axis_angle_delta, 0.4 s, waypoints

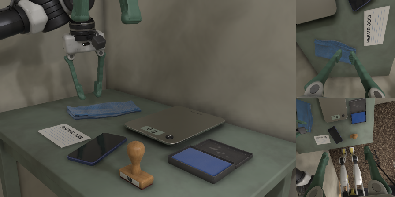R 512 -25 283, 0 0 -100, 0 -100 0, 124. L 646 232 75, 11 8 -99, -93 35 -7, 27. Camera 206 -439 292, 67 68 -29, 71 -70 0

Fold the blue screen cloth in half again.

right position: 0.0 0.1 0.0
left position: -0.8 5.1 -4.5; rotation: 0.43 0.48 0.77 7.1
